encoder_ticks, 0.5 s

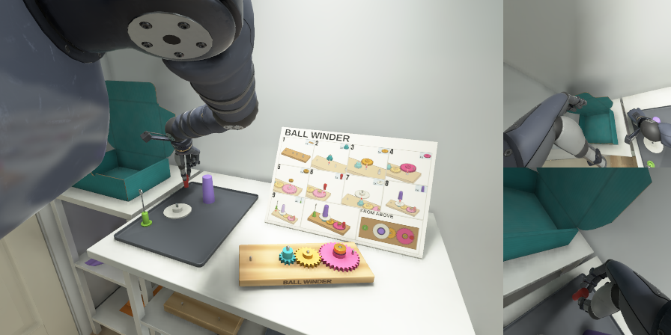R joints 62 9 -87 48 37 -45 57, 697 -56 80, 1 0 -100, 100 5 1, 14, tips 15 32 124, 24 61 125, 6 61 125, -10 40 62, -21 40 56. L joints 104 17 -72 81 66 -96 59, 610 33 548, 0 0 -100, -100 0 0, 96, tips 15 12 123, 21 -106 124, 4 -106 125, -13 -107 122, -28 -104 102. Torso joints 833. Camera -181 -282 476, 92 -1 -39, -1 -100 0
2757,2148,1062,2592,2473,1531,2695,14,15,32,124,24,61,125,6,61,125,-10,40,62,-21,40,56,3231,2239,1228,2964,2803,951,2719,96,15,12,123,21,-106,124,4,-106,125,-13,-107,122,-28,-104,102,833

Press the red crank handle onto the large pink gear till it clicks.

2775,2368,1065,3033,2405,1301,2882,0,17,52,117,22,49,122,6,50,121,-9,41,57,-21,41,52,3231,2239,1228,2964,2804,951,2718,96,15,12,123,21,-106,124,4,-106,125,-13,-107,122,-28,-104,102,833
